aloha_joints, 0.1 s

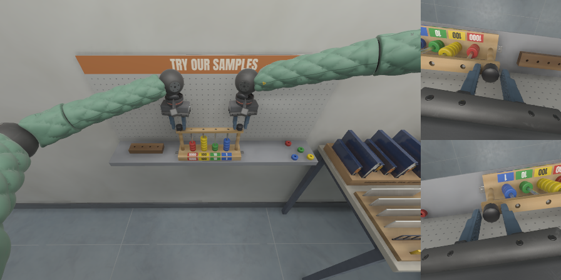R joints 108 38 -120 109 -83 68 -118, 735 -138 182, 0 0 -100, -8 100 0, 38. L joints 71 41 -73 109 77 -99 58, 737 134 180, 0 0 -100, 12 99 0, 38. Torso joints 758. Base. Head 0 44. Camera 148 -1 670, 71 -1 -70, -1 -100 0
[1.241, 0.709, -1.272, 1.902, 1.348, -1.721, 1.017, 0.34, 1.882, 0.663, -2.087, 1.908, -1.443, 1.186, -2.067, 0.34, 0.758, 0.000, 0.000, 0.000, -0.009, 0.764]

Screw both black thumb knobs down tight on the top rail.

[1.217, 0.702, -1.241, 1.900, 1.336, -1.742, 1.509, 0.34, 1.865, 0.666, -2.064, 1.906, -1.456, 1.209, -2.559, 0.34, 0.757, 0.000, 0.000, 0.000, -0.007, 0.763]
